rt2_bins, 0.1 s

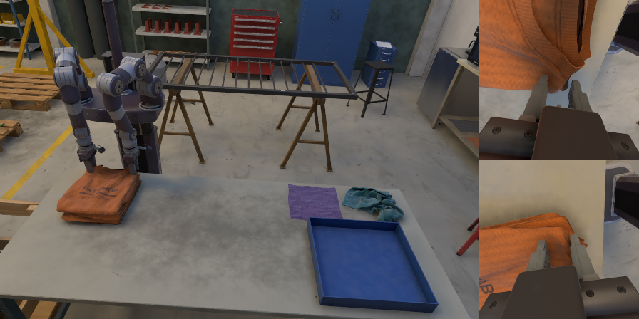R 271 -100 903, 0 0 -100, -100 -1 0, 33. L 263 122 902, 0 0 -100, -100 0 0, 33. Base. Camera 1564 687 1952, -81 -1 -58, -5 100 5

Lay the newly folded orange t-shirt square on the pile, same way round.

0 127 128 128 128 128 128 164 128 128 128 128 128 128 165 128 128 128
